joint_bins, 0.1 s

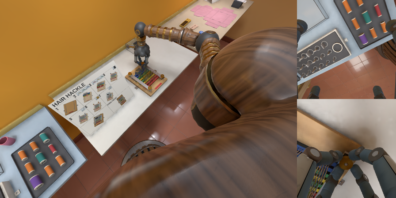R joints 56 76 -95 84 76 -84 118, 734 -414 64, 0 0 -100, 2 -100 0, 28, tips 0 -24 179, 23 -3 179, 3 23 178, -24 2 179. L joints 104 91 -76 118 97 -101 135, 413 621 336, 0 0 -100, 50 -87 0, 195, tips 0 110 179, 110 0 179, 0 -110 179, -110 0 179. Torso joints 340. Base. Camera 89 -35 766, 40 -27 -88, -56 -83 0

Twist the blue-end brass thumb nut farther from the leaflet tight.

128 128 128 128 128 128 128 41 128 127 128 129 128 128 128 129 128 126 128 128 128 128 128 128 128 128 128 255 128 128 128 128 128 128 128 128 128 128 128 128 128 128 128 128
